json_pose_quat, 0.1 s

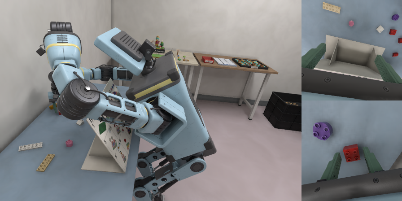R 651 -77 26, 0 0 -100, 87 50 0, 49. L 465 180 332, 0 0 -100, 2 -100 0, 110. Base. Camera 121 906 681, -1 -88 -47, -99 -4 9
{"right": {"position": [0.651, -0.077, 0.026], "rotation": [0.002, -0.500, -0.866, -0.002], "gripper": 0.049}, "left": {"position": [0.465, 0.180, 0.332], "rotation": [0.000, 1.000, 0.010, -0.002], "gripper": 0.110}, "base": [0.000, 0.000, 0.000]}

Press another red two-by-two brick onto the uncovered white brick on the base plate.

{"right": {"position": [0.651, -0.077, 0.021], "rotation": [0.001, -0.500, -0.866, -0.002]}, "left": {"position": [0.464, 0.180, 0.332]}}
